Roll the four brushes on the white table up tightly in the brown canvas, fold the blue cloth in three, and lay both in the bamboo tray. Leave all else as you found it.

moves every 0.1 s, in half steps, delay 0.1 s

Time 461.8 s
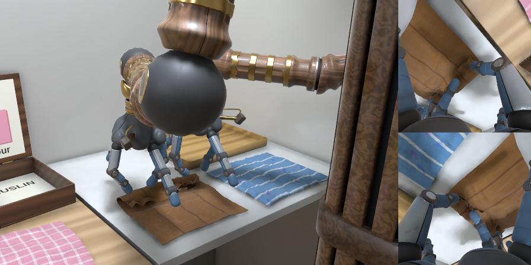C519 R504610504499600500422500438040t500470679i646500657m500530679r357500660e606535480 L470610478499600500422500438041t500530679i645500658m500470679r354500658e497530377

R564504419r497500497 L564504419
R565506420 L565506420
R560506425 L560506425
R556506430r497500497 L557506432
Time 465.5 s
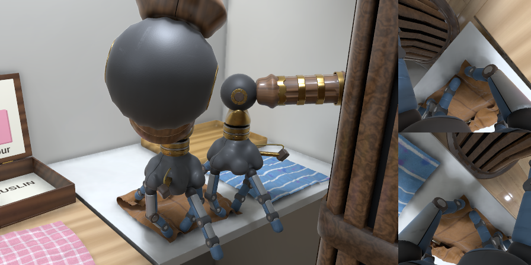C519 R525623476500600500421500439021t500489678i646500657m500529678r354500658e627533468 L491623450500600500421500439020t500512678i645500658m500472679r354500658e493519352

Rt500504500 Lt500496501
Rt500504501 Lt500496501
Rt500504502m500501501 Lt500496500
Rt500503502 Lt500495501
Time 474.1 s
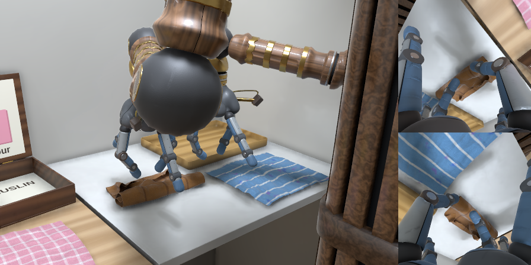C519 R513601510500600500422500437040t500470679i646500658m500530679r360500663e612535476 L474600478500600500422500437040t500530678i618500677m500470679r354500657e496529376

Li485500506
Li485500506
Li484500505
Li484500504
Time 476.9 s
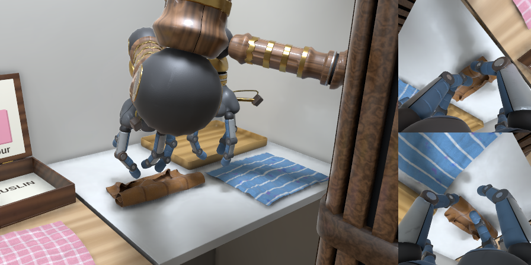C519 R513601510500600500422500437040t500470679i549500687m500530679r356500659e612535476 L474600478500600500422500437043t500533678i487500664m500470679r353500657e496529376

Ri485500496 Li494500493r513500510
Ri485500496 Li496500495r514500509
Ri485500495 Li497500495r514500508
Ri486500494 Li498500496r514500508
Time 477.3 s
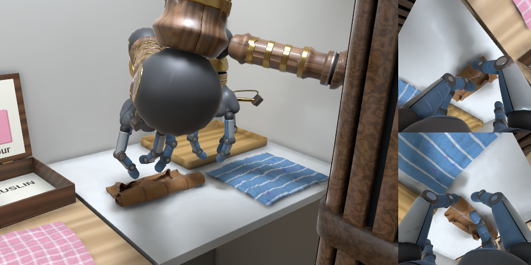C519 R513601510500600500422500437040t500470679i530500683m500530679r356500659e612535476 L474600478500600500422500437045t500535678i480500655m500470679r372500671e496529376

Ri486500494 Li498500496r515500507
Ri486500493 Li498500496r515500506
Ri487500493 Li498500496r515500506
Ri487500492 Li499500496r515500505
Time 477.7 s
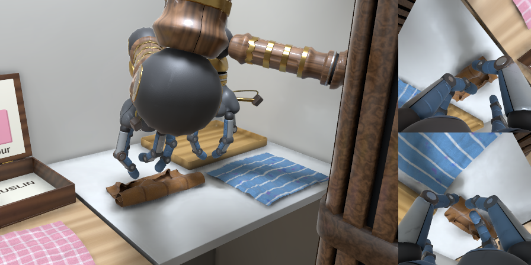C519 R513601510500600500422500437040t500470679i513500675m500530679r356500659e612535476 L474600478500600500422500437045t500535678i477500650m500470679r391500679e496529376

Ri488500492 Li499500496r515500504
Ri488500491 Li499500496r516500504
Rt500495500i488500491r495500495 Li499500495r516500503
Ri489500490r507500506 Li499500495r516500502
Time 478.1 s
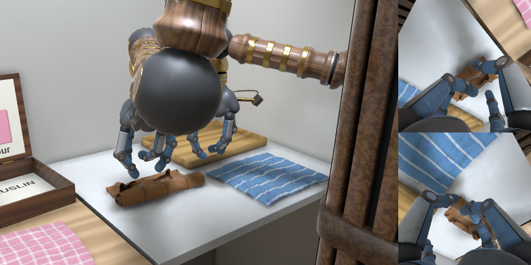C519 R513601510500600500422500437040t500470679i498500665m500530679r356500659e612535476 L474600478500600500422500437045t500535678i475500645m500470679r409500685e496529376

Ri489500490r511500509 Li499500495r516500502
Ri490500489r513500510 Li499500495r516500501
Ri490500489r513500509 Li499500495r516500500
Ri491500489r514500509 Li499500495r516500500
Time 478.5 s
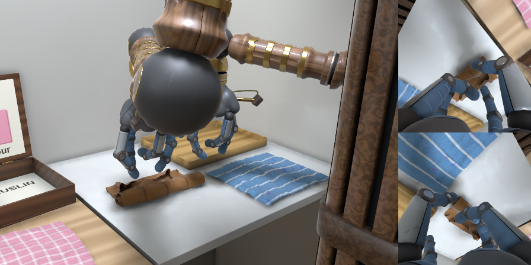C519 R513601510500600500422500437045t500465679i484500652m500530679r367500668e612535476 L474600478500600500422500437045t500535678i474500638m500470679r429500687e496529376

Ri492500488r514500508 Li499500495r516500499
Ri494500490r514500508 Li499500495r515500498
Ri496500492r515500507 Li499500495r515500498
Ri498500493r515500506 Li500500495r515500497
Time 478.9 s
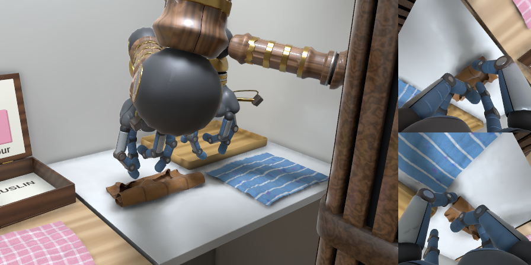C519 R513601510500600500422500437045t500465679i475500638m500530679r384500678e612535476 L474600478500600500422500437045t500535678i473500631m500470679r449500685e496529376

Ri499500494r515500506 Li500500495r515500496
Ri499500495r515500505 Li500500495r515500496
Ri499500495r516500504 Li500500495r514500495
R510500506500504500500i499500495r516500504 L510498506500494500500i500500495r514500494
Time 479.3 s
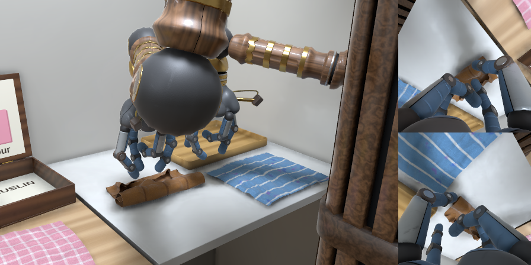C519 R513601510500600500422500437045t500465679i473500631m500530679r403500686e612535476 L474600478500600500422500437045t500535678i473500625m500470679r467500681e496529376

R524500514500514500500i500500495r516500503 L524500514500484500500i500500495r514500494
R542502524501530502500i500500495r516500502 L545500525501470502500i501500495r513500493
R562502535501546502500i500500495r516500502 L566500538503456501500i501500496r513500493
R577502545499556503500i500500495r516500501 L582502549503446501500i501500496r513500492
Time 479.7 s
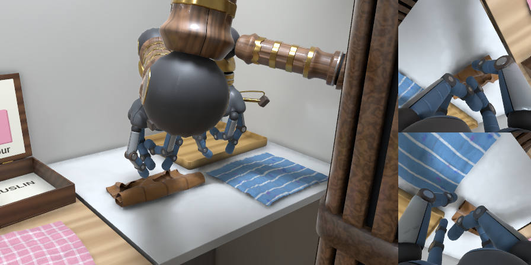C519 R519601514499600500413500450045t500465679i473500624m500530679r423500689e615535474 L481601482500600501434500425045t500535678i473500618m500470679r484500673e498530378

R585504550500560504500i500500495r516500500 L588504551502440499500i501500496r512500492
R588504551501562502500i501500496r516500500 L589502552502438499500r512500491
R588504551501564502500i501500496r516500499 L589502552502438499500r511500491
R587504549501564502500i501500496r516500498 L589502552502438499500r511500490
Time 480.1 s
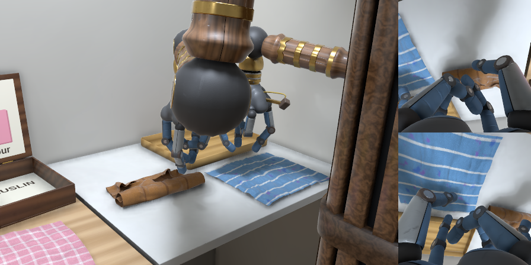C519 R538602525497600501400497494045t500465679i473500618m500530679r443500690e624533466 L500602494499600502474502404045t500535678i474500614m500470679r500500663e506533387

R587504546501562502500i501500495r516500498 L589504552503438501500r510500490
R587502549501562502500r516500497 L590502551504438500500r509500491
R585504550501562502500r515500496 L590502551503438498500r508500493
R584504548500560500500r515500496 L587502549503440498500r508500494
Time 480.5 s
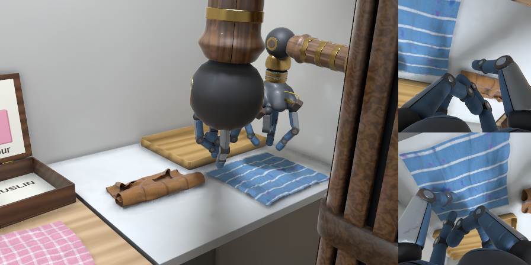C519 R556603536496600502409495541045t500465679i474500613m500530679r463500687e629531458 L519603506498600503521504402045t500535678i474500614m500470679r512500651e512535398

R580502546500558500500r515500495 L582502549503442498500t500499500r507500494
R566502538503550501500r515500494 L570502540502450499500t500497498
R547502526503536501500r514500494 L551500528502464499500t500496497
R529500513502522499500r514500493 L530500515502478499500t500496498
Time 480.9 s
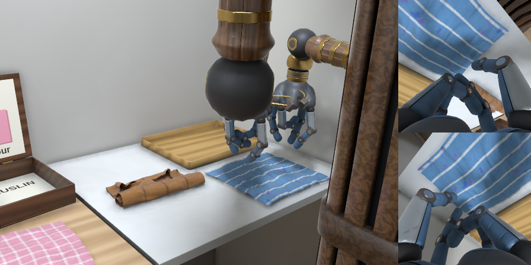C519 R572604546496600504433494574045t500465679i474500613m500530679r482500681e628530453 L535603516496600503557505418043t500533677i475500613m500470679r516500649e518535410

R511498503r514500493 L512500505t500498499
Rr513500492
Rr513500491
Rr512500491
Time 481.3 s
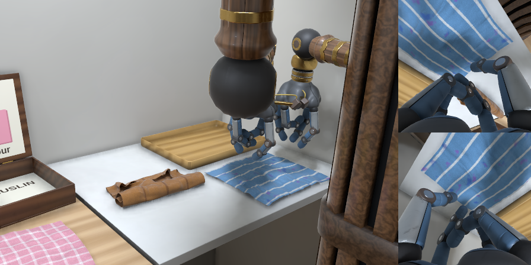C519 R574604547496600504438494578045t500465679i474500613m500530679r498500672e627530453 L538604518496600503562505422040t500530676i475500613m500470679r516500649e520535413

Rr512500490
Rr510500491
R498498497r507500492 L498500497
Rr506500493 L497500495
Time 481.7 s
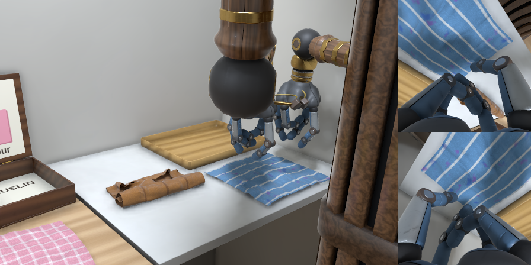C519 R574604547497600504438494578045t500465679i475500613m500530679r510500661e627530453 L538604518497600504562505422040t500530676i475500613m500470679r516500649e519535413

Ri499500501r505500494
Rt500500499r505500493
Rt500503498
R499502498t500504497r504500494 L500500500
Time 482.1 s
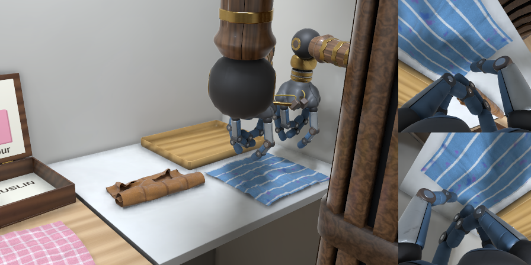C519 R574604547497600504438494578045t500465679i475500613m500530679r514500655e627530453 L538604517497600504562505422040t500530676i475500613m500470679r516500649e519535413

R493514504t500504497r504500493 L493512504
R485528511 L487528510
R480540517r504500493 L480542514
R478548518 L478548518
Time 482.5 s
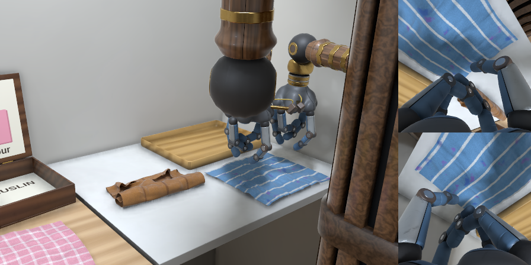C519 R572608548497600504438495578040t500470675i475500612m500530679r516500650e626531455 L536608519497600503562505422040t500530676i475500613m500470679r516500649e520535414

R478548518 L478550518
R482544513 L482546513503498501500
R488538507 L490538506
R496530500 L496530500
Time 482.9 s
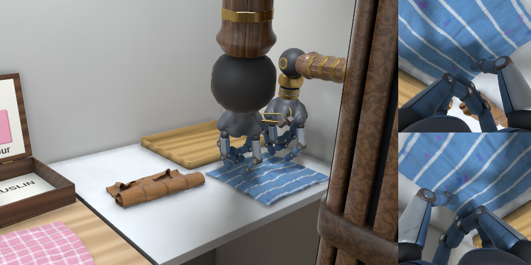C519 R568619552497600504437495578040t500470675i475500612m500530679r516500648e623533460 L531619523496600503563505422040t500530676i475500613m500470679r516500649e520534418

R499524498 L498524497
R499520498 L499520498
R501512497 L499512498
hold
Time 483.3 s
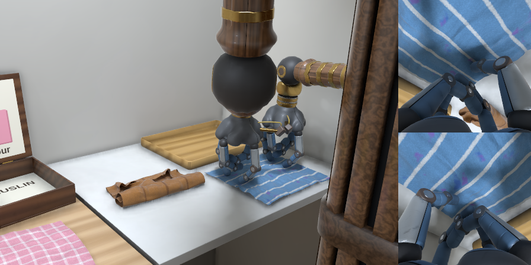C519 R567624553496600505438494578038t500470675i475500612m500528678r516500648e622533462 L531624523496600504563506423039t500530675i475500613m500471678r516500649e521534419

hold
Lt500494504m500506500
hold
Lt500494504m500506500
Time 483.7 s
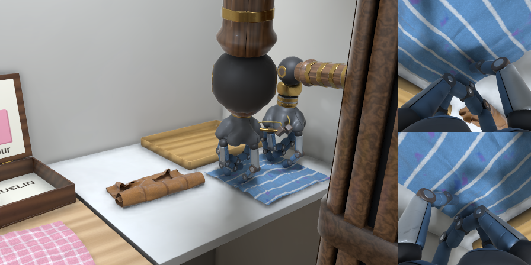C519 R567624553496600505438494578038t500471675i475500612m500529678r516500648e622533462 L531624523496600504563506422031t500524676i475500613m500473679r516500649e521534419

Lt500494503m500506500
Lt500491501m500506500
Lt500488498m500506500
Lt500491497m500506500
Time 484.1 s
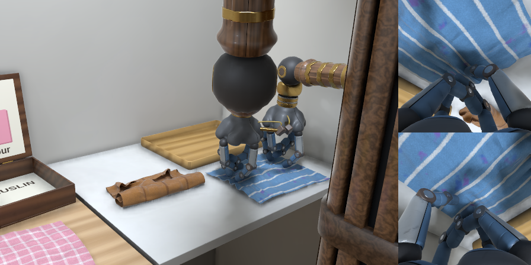C519 R567624553496600505438494578038t500471675i475500612m500529678r516500648e622533462 L531624523497600504563505422011t500511677i475500613m500481679r516500649e521534419

Lm500506499
L501504495t500497498m500507498
Lm500508498
Lm500508497
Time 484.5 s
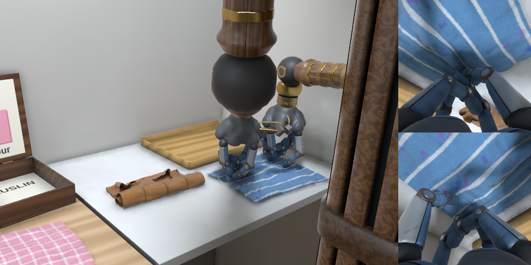C519 R567624553496600505438494578038t500471675i475500612m500528678r516500648e622533462 L531624523496600504563506423000t500505675i475500613m500487677r516500649e521534419

Lm500509497
hold
Rt500509501m500494500 Lm500508496
Rt500506504
Rt500506504m500494500
